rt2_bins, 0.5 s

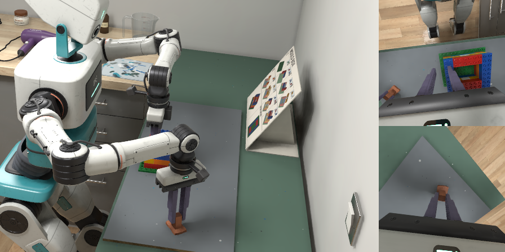R 463 -331 49, 0 0 -100, -82 -57 0, 22. L 359 -75 96, 0 0 -100, -1 100 0, 38. Base. Camera 517 -1508 1024, -3 87 -50, 99 9 9

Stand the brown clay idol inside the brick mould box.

0 121 161 167 128 128 114 217 134 177 153 128 128 128 159 128 128 128
